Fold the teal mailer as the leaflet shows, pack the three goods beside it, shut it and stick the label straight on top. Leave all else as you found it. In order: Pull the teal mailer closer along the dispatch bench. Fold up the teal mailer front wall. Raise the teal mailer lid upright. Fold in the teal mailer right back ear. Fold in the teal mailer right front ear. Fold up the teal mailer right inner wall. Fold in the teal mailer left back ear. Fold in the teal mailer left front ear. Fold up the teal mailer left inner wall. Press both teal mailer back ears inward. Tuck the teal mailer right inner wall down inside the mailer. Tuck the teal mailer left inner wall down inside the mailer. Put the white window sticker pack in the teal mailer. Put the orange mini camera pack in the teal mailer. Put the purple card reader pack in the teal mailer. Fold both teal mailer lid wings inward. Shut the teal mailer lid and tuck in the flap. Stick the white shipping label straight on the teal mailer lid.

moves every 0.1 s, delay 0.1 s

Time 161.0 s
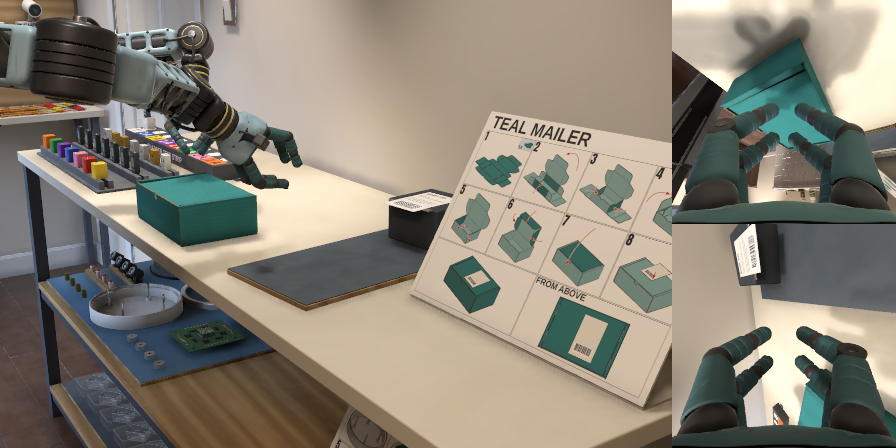C516 R481578596564560548451580465025t519480631i519520631m481520631r481480631e421524499 L425581666496592461599499489019t519520630i519485630m481485630r481515630e350535681

R562506489508499488500e505509510 L488494502511531491500
R562505489508499488500e506513513 L488494502510531491500
R559505490508499489500e507521517 L488494502510530491500
R541504493506499492500e504520512 L487495502510529491500
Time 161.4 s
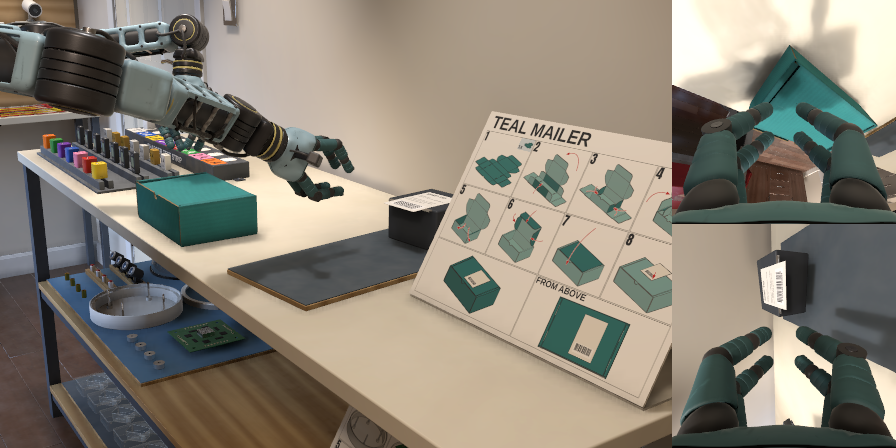C516 R503580592570546555463589472024t519480631i519520631m481520631r481480631e423528503 L421579667495597475588492454023t519520631i519481631m481481631r481519631e347534684

Re503514509 L487494502509528492500m500499500
R505499499501500498500 L487494502509527492500
L487494502508526492500
L487495502508525492500
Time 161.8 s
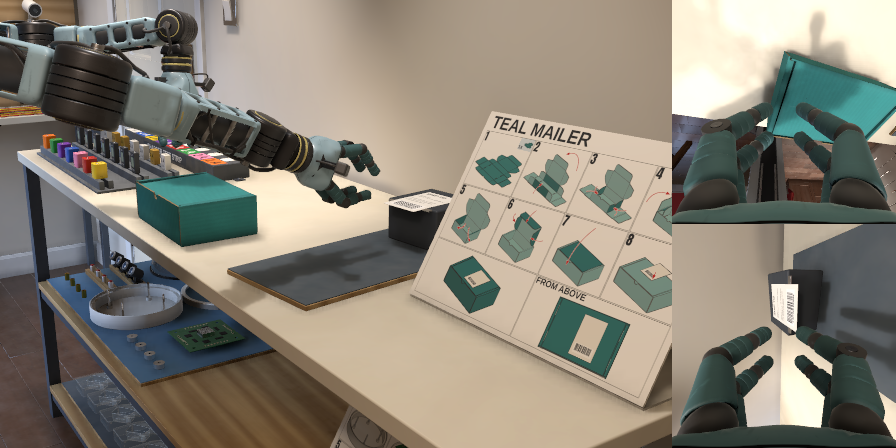C516 R509581591571542556467591474024t519480631i519520631m481520631r481480631e423531504 L418577668499599487568491427023t519520631i519481631m481480631r481519631e343533689

L488495502507523493500
L492496502505516496500
hold
hold
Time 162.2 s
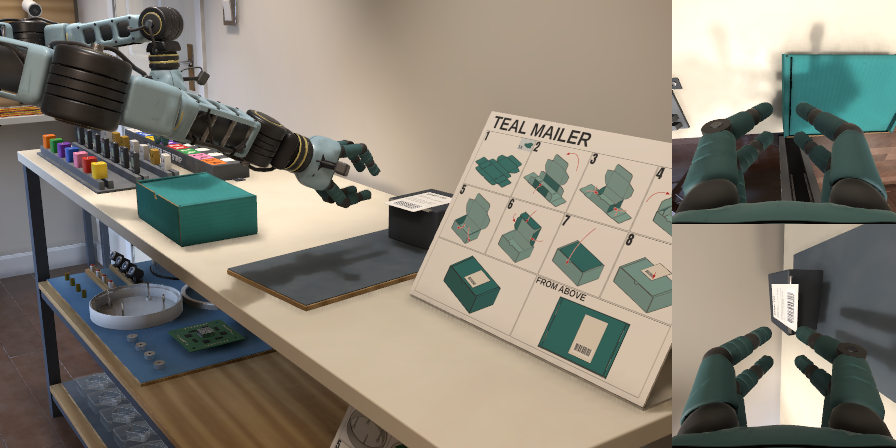C516 R509581591571542556467591474024t519480631i519520631m481520631r481480631e423532504 L415576669503600494550493414023t519520631i519481631m481480631r481519631e339532691

L498500500500500500500
hold
hold
hold
R498499500
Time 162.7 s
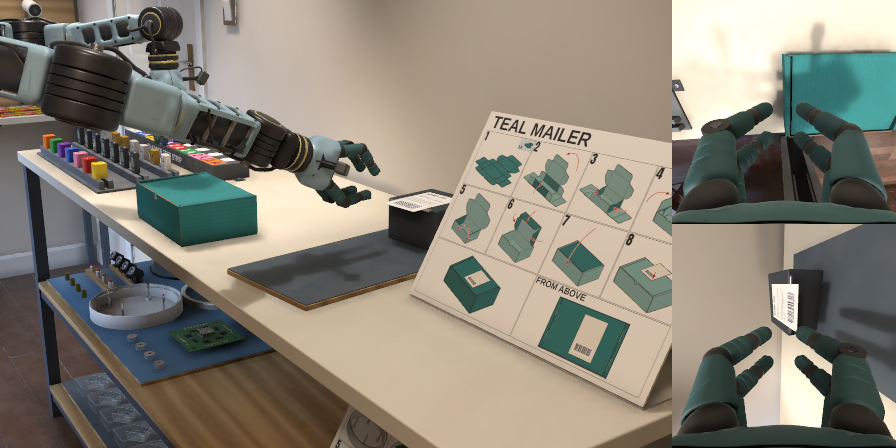C516 R509581591571542556467591474024t519480631i519520631m481520631r481480631e423532504 L415576669503600494550493414023t519520631i519481631m481480631r481519631e339532691

hold
L499500501
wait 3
B500499500
B504492503
B510480507
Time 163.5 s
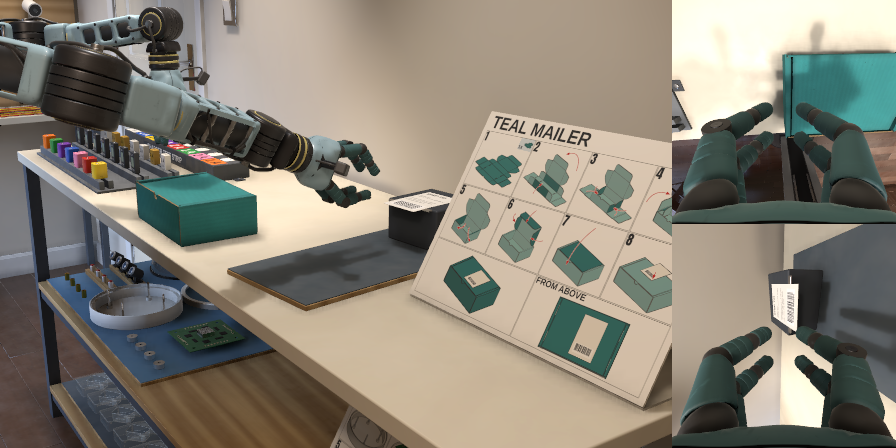C516 R509580591571542556467591474024t519480631i519520631m481520631r481480631e424532504 L415576669504600494550493414023t519520631i519481631m481480631r481519631e340532691

B514472509
B513474508
hold
hold
